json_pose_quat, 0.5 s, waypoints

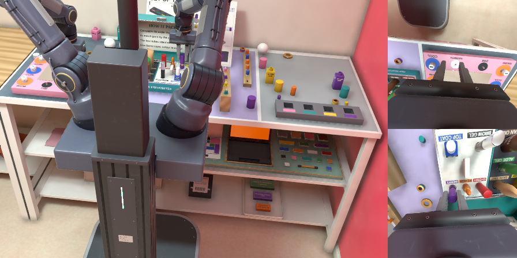R 569 -89 882, 0 0 -100, 1 100 0, 20. L 311 309 927, 0 0 -100, -1 100 0, 32. Base. Camera -1074 -245 1749, 79 4 -61, 9 -100 5
{"right": {"position": [0.569, -0.089, 0.882], "rotation": [0.001, -0.007, -1.000, 0.000], "gripper": 0.020}, "left": {"position": [0.311, 0.309, 0.927], "rotation": [0.000, -0.003, 1.000, -0.001], "gripper": 0.032}, "base": [0.000, 0.000, 0.000]}

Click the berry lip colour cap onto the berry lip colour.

{"right": {"position": [0.569, -0.090, 0.870], "gripper": 0.000}}
